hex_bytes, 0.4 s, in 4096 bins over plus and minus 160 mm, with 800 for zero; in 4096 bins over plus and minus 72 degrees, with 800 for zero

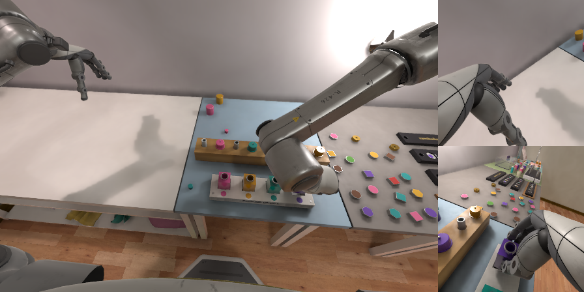R 250 452 243, 3 95 32, 100 0 -9, 31, tips 14 25 134, 26 72 136, 7 72 135, -11 47 60. L -396 305 508, 0 100 0, -7 0 -100, 104, tips 9 10 133, 25 -112 135, 6 -113 135, -11 -113 131. Base. Camera 539, 0 77 64, 100 0 0

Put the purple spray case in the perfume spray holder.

7CF82889380D7D37F5D927EA803801800800800800800800800800800800800800800800800000800800800800800800800800800800800800800800800
